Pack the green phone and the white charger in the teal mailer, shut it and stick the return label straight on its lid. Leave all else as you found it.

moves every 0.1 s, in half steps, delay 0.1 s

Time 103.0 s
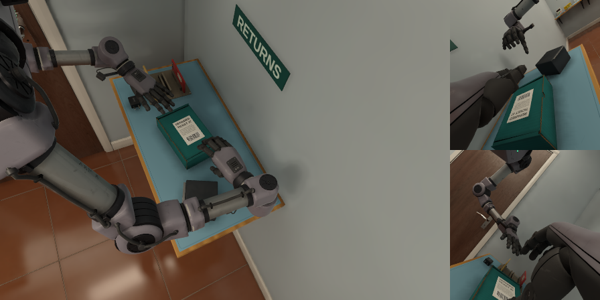C559 R508680347457572555453431555070t515504624i524589625m505589625r485589622l463590609e470642284 L453697404527595482422533553030t556396574i530357597m505347602r480358601l456378585e350649402

hold
hold
hold
hold
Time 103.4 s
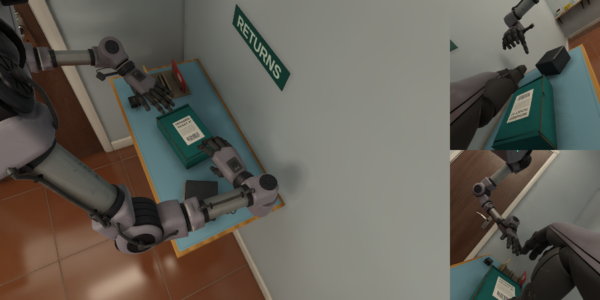C559 R508680347457572555453431555070t515504624i524589625m505589625r485589622l463590609e470642284 L453697404527595482422533553030t556396574i530357597m505347602r480358601l456378585e350649402

done
